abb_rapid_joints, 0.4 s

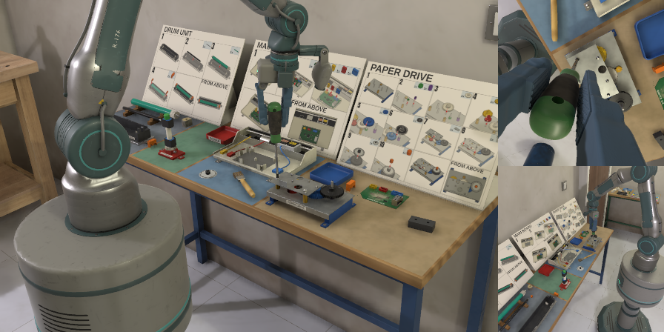R joints 41 17 113 4 53 114, 387 -288 216, 0 8 -100, 38 -92 -7, 31. Torso joints 219. Base. Camera -819 -651 741, 83 31 -46, 32 -94 -6
MoveAbsJ [40.8,16.7,112.9,4.1,53.4,114.3], vmax, fine, tool0;
g_MoveTo 30.9;
Set_torso [219.4];
Set_base [0.0,0.0,0.0];

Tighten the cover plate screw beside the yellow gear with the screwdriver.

MoveAbsJ [42.6,16.1,114.1,5.8,51.8,137.3], vmax, fine, tool0;
g_MoveTo 18.0;
Set_base [-0.1,0.0,0.0];
